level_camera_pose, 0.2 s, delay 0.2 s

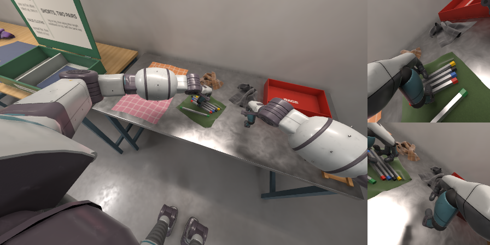R 346 603 405, 0 100 0, 29 0 96, 15, tips 24 33 134, 26 83 135, 9 54 93. L 129 654 570, 0 100 -1, -62 0 -79, 11, tips 24 -36 133, 26 -81 135, 9 -55 88. Base. Head 24 57. Camera 671, 0 84 54, 100 0 0
R587651351500600500529500596015t500500500i500500500m500500500 L532663392500600499438500421011t500500500i500500500m500500500 B500500500 E500500

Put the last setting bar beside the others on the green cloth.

R587651351500600500529499596015 Lt500501500m500501504
